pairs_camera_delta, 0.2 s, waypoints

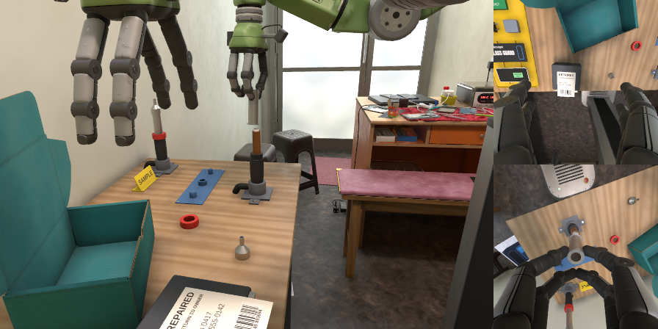R 3 -164 775, -2 96 27, -47 23 -85, 16, tips 18 -16 146, 18 17 146, -18 5 142, -18 -5 142. L -103 -56 353, 3 93 36, 23 -36 91, 126, tips 18 74 147, 18 -74 147, -18 -74 147, -18 74 147. Base. Camera 374, -3 -93 -36

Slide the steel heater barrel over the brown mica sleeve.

R: position x=+4 y=+4 z=-1 rotation rx=+0.6 ry=+0.1 rz=-0.4 grip=-14 thumb thumb_x=+0 thumb_y=+20 thumb_z=-9 index index_x=+0 index_y=-30 index_z=-15 middle middle_x=+0 middle_y=-16 middle_z=-9 ring ring_x=+0 ring_y=+17 ring_z=-9 | L: position x=+0 y=+0 z=+0 | base forward=+0 left=+0 turn_left=+0.0
